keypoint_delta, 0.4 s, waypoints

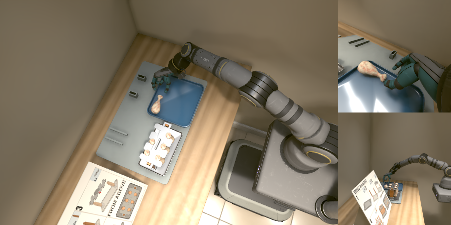R -111 910 450, -15 85 -51, -96 0 29, 22, tips 13 15 105, 13 64 105, 5 37 62. Base. Camera 964, -8 93 35, 100 8 0

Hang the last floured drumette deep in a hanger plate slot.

R498507495497500501505500498t500503500i500498500m500500500 B500500500
